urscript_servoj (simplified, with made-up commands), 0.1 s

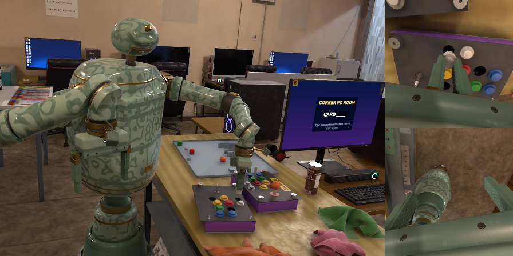R joints -41 77 70 131 157 -146 114, 274 -436 1111, 0 1 -100, -40 -92 -1, 110. L joints 86 21 -93 88 113 -100 -59, 489 73 945, -1 0 -100, 39 -92 0, 13. Torso joints 362. Base. Camera 742 -1028 1463, -37 89 -27, 91 40 7
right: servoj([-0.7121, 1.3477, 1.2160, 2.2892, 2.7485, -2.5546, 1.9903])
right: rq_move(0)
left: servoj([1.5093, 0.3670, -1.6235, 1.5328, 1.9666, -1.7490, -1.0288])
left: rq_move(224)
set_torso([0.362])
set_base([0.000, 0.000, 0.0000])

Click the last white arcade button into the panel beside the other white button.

left: servoj([1.5064, 0.3711, -1.6236, 1.5339, 1.9604, -1.7457, -1.0300])
left: rq_move(254)
set_base([0.000, 0.000, -0.0002])
